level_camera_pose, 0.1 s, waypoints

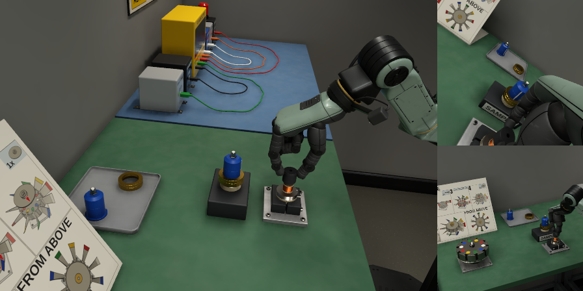R 168 416 622, 0 100 0, -98 0 19, 11, tips 20 34 148, 22 75 150, 9 54 76, -13 52 68. Camera 517, 3 51 86, 100 -6 0
R542604405500600500402500519011t500500500i500500500m500500500r500500500

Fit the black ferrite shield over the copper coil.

R542606406500600499402500519000t501511497i501489497
